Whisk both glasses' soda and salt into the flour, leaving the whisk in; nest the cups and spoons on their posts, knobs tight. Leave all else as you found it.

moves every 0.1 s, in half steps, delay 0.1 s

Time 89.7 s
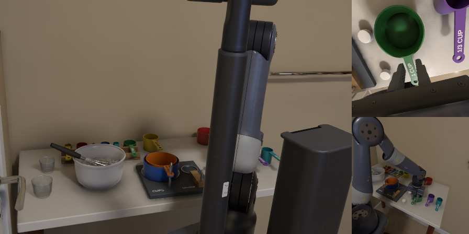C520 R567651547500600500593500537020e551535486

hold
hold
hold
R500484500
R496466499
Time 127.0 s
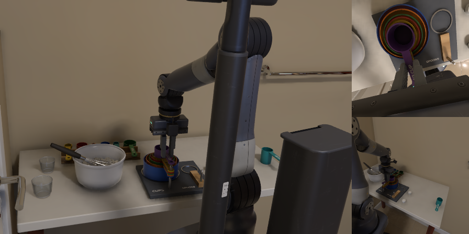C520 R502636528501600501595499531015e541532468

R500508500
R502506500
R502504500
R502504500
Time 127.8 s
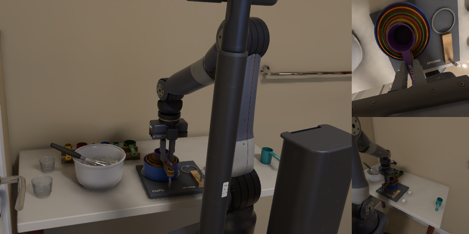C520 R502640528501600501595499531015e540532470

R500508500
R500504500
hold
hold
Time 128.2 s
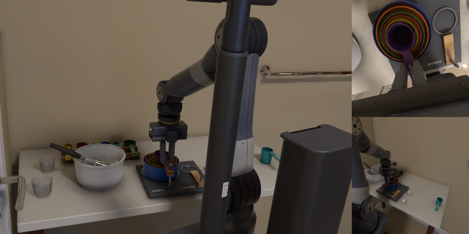C520 R502641528501600501595499531015e539532471

hold
R502498500500500500510
hold
hold
R500500500
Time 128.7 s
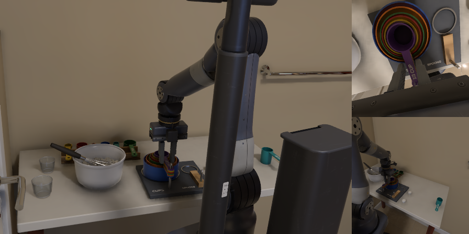C520 R502641528501600501595499531025e540532471

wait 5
R502500498
hold
R502500500
hold
hold
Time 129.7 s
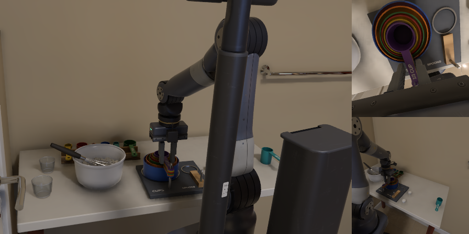C520 R502641528501600501595499531025e540532471

R500488500
R508476502500500500509
R538474514
R574478529
R603490543
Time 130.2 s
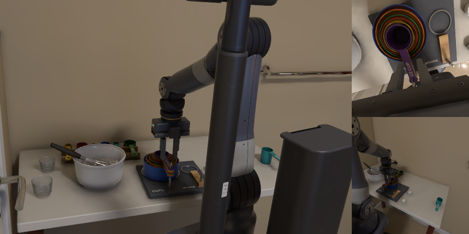C520 R508637530501600501595499531034e542532467

R621502549500498500500
R626506552
R626506552500498500500
R628508554
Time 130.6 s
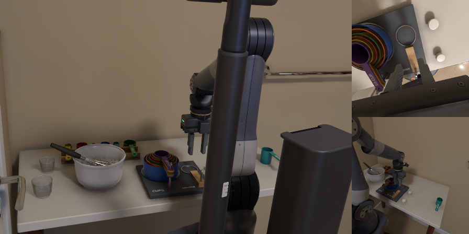C520 R530637540500600500595500532034e543532469

R628508553
R626506552500498498500
R628506554
R630508555
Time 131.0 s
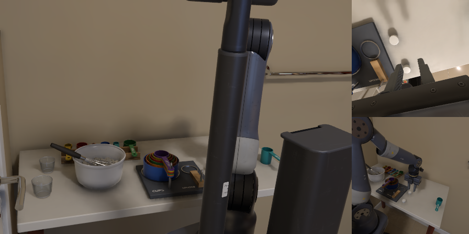C520 R561638552499600500594500533034e549534484

R628508554
R628508554500498498500
R624508552
R603506543
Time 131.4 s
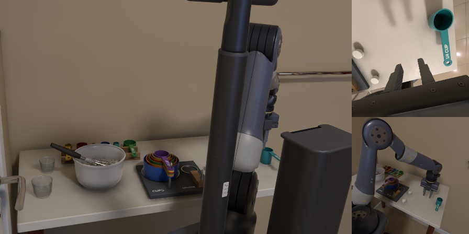C520 R589640564500600500594500534034e561540498

R575504532
R541502519
R515500505500500500500
hold
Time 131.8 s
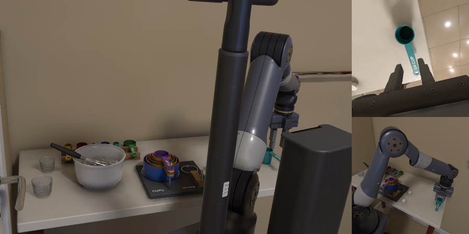C520 R603641570500600500594500534034e566544503

R498500500
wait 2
R498500500
R496500499
hold
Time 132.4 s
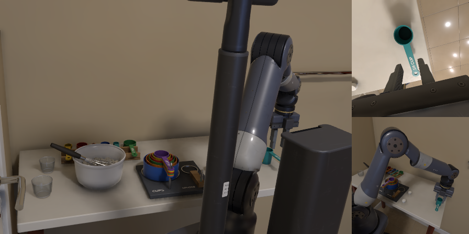C520 R603641570500600500594500534034e566543503

hold
hold
R502522498500500500496
R504546499
R502548498
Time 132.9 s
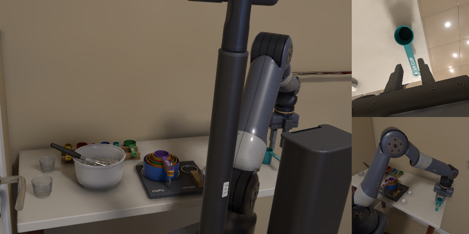C520 R603644570500600500594500534030e567545505

R500534500
R500518500
hold
hold
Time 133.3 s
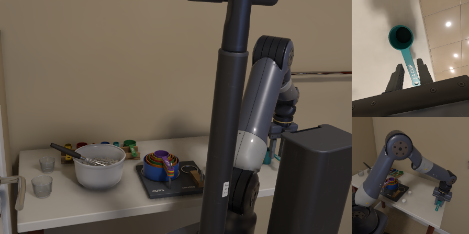C520 R603651570500600500594500534030e569546507

R500498498500500500479
hold
hold
hold
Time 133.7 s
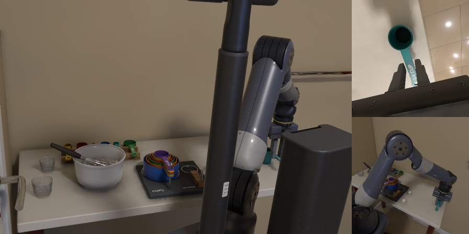C520 R603651570500600500594500534016e569546506

hold
hold
hold
R498500500500500500504
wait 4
R500484498
R495468497
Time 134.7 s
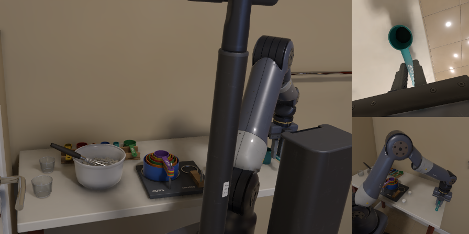C520 R603650570500600500594500534015e568546506

R468458487
R436458473500502500500
R410462461
R395470454
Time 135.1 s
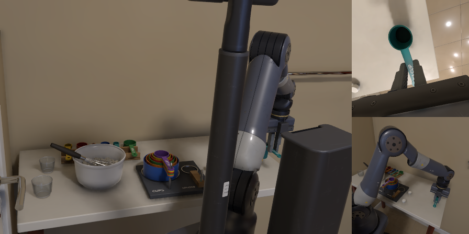C520 R594642566500600500594500533015e560540497

R387474453
R387476453
R388476451500502500500
R390476451
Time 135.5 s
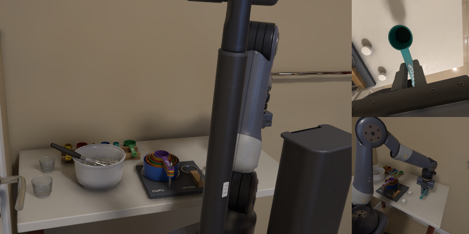C520 R570636556501600500594499533015e549534483

R387474453
R387474453
R389476453
R389476453500502502500
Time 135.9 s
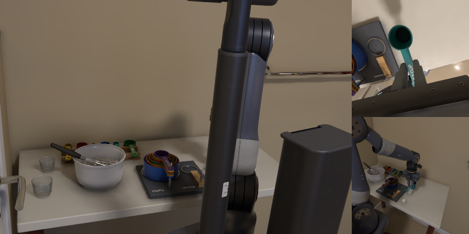C520 R545631546501600501595499532015e544532469

R389476455
R387474455
R387474455
R391476455498502502500
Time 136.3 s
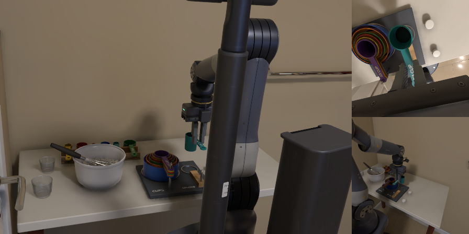C520 R520625535501600501595499532015e545531461

R409490463
R430506474
R462518486
R487520495
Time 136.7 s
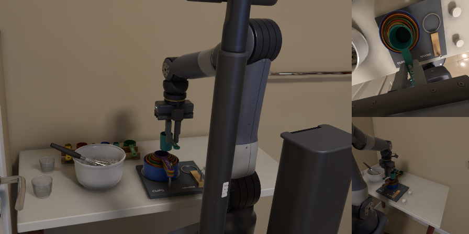C520 R504624528501600500595499531015e545531462

R500512500
hold
hold
hold
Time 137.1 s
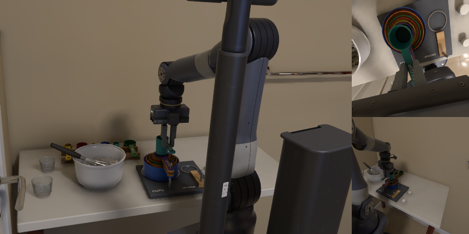C520 R502627528500600500595500531015e544531464

hold
hold
hold
R502500500
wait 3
R502502502
R502506502
R500510500
R500510500
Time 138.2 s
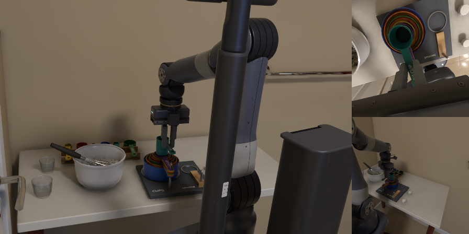C520 R502628528500600500595500531015e544531464

R500510500
R502510500
R502512500
R500512500
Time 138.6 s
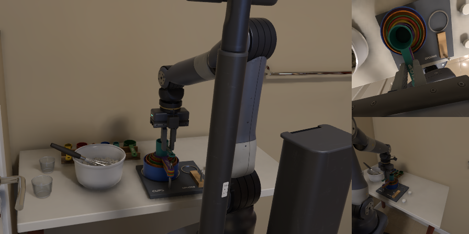C520 R502631528500600500595500531015e543531465

R500510500
R502510500
R502510500
R500510500
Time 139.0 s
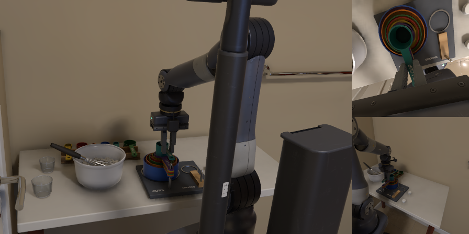C520 R502633528500600500595500531015e542531467

R500510500
R502512500
R502508500
hold
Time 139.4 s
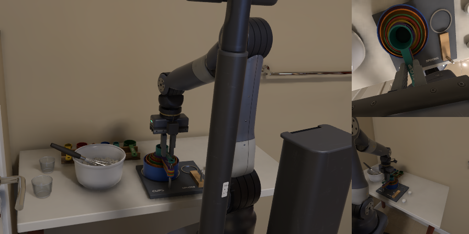C520 R502635528500600500595500531015e542532468

R500500500
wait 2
R502502500
R502506498
R500508498
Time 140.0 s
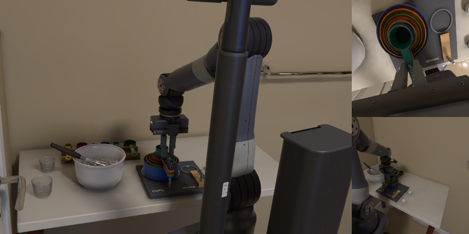C520 R502636528500600500595500531015e541532468

R500508500
R500506500
R502506500
R502504500
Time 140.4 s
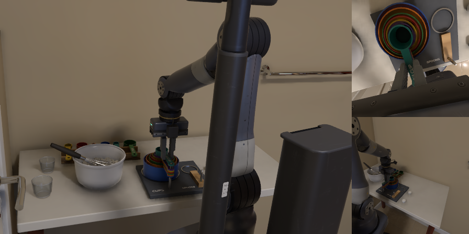C520 R502638528500600500595500531015e541532469

R502504500
R500506500
R500508500
R500508500
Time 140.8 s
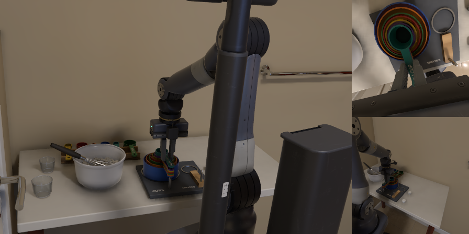C520 R502639528500600500595500531015e540532470

hold
R502502500
hold
hold
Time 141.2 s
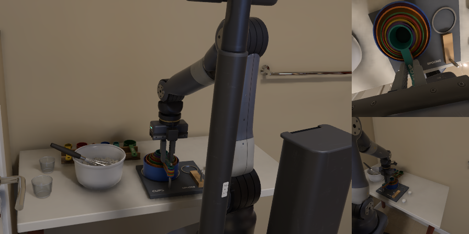C520 R502640528500600500595500531015e540532470

hold
R500498500502500500510
hold
hold
hold
